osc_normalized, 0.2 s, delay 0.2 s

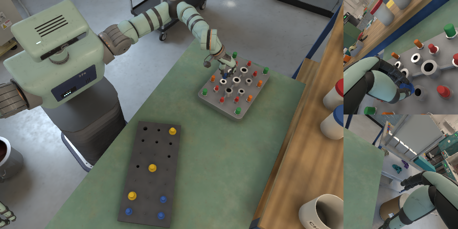R 508 -324 335, 0 0 -100, 98 -21 0, 81, tips 13 -10 103, 18 89 104, 3 90 105. L 502 514 97, 0 0 -100, -73 -69 0, 5, tips 12 -31 104, 20 -48 105, 6 -49 105. Base. Camera 845 -125 908, -37 35 -86, 68 74 1

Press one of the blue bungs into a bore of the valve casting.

[0.000, 0.000, 0.000, 0.000, 0.000, 0.000, -1.00, 0.000, 0.000, 0.000, 0.000, 0.000, 0.000, 0.000, 0.000, 0.000, 0.003, -0.004, -0.048, 0.000, 0.000, 0.000, 1.00, 0.000, 0.000, 0.000, 0.000, 0.000, 0.000, 0.000, 0.000, 0.000, 0.000, 0.000, 0.000]
